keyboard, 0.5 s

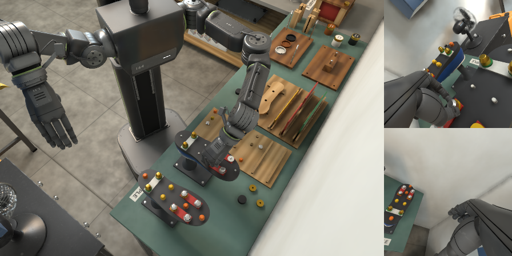R -285 538 362, 0 100 0, 52 0 -85, 81, tips 13 -10 103, 18 89 104, 3 90 105, -11 90 102, -24 88 86. L 73 816 415, 0 100 0, 79 0 61, 4, tips 16 -28 104, 13 -51 105, 6 -38 53, -9 -36 47, -18 -35 43. Base. Camera 1015, 1 83 55, 100 -2 0

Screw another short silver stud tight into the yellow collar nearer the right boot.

L> z2 thumb 5 38 22 index -7 -39 25
